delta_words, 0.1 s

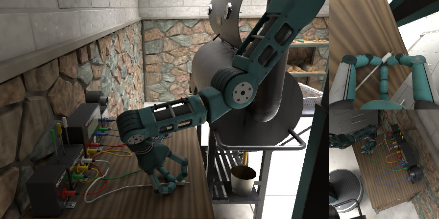R 27 467 600, 58 81 0, 41 -29 -87, 15, tips 0 -15 137, 14 8 137, -14 8 136. Base. Camera 1354, -1 37 93, 100 2 0

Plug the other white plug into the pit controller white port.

R down 2 away 1 tipaway 0 close 9t500505500i495497500m504498501 B500500500
